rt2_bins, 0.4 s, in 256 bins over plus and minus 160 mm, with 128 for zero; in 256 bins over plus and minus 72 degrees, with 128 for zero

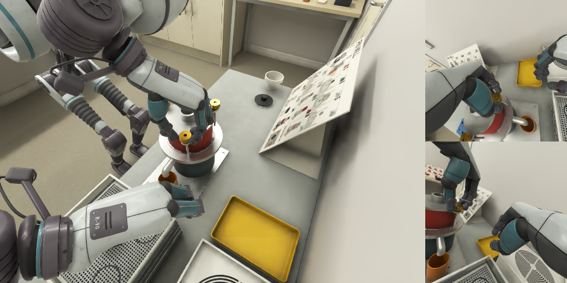R 857 -357 180, 15 46 -88, 69 58 43, 15, tips 21 40 153, 30 76 154, 6 75 154. L 786 -227 219, 1 0 -100, -83 -55 -1, 24, tips 21 -32 153, 34 -75 154, 9 -77 154. Base. Camera 978 -442 540, -31 55 -77, 86 50 1

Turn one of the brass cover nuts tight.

0 128 128 128 128 128 128 223 128 128 128 128 128 128 128 128 128 128 128 128 128 128 121 255 130 101 118 126 141 123 127 140 121 128 128 128
